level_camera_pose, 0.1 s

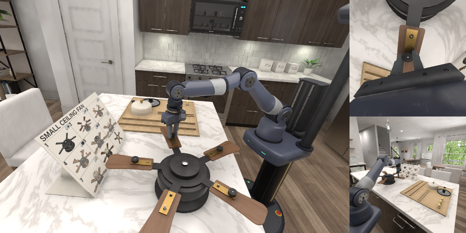R 23 472 695, 1 100 -1, -75 0 -66, 26. Base. Camera 614, 3 47 88, 100 -7 0
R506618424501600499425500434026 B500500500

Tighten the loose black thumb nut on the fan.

R506618424501600499402501479018
